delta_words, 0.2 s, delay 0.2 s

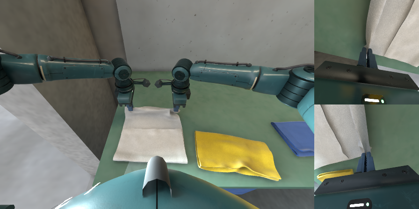R 89 420 393, 1 100 8, 1 -8 100, 3. L -125 420 399, 0 100 8, -1 8 -100, 5. Base. Head 0 45. Camera 1291, 0 71 71, 100 0 0

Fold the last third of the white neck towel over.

R left 2 up 14 near 41 tipaway 3 open 3 L left 1 up 14 near 42 tipaway 3 open 1 E500500
